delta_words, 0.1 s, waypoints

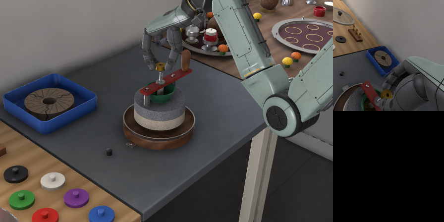R 15 648 1216, 0 100 0, -94 1 35, 19, tips 20 38 149, 31 76 150, 7 76 150, -14 51 68. Base. Camera 854, 2 55 84, 100 -4 0

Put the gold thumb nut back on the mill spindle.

R right 2 down 4 near 1 close 15t500518495i499492498m500489496r500499500 B500500500
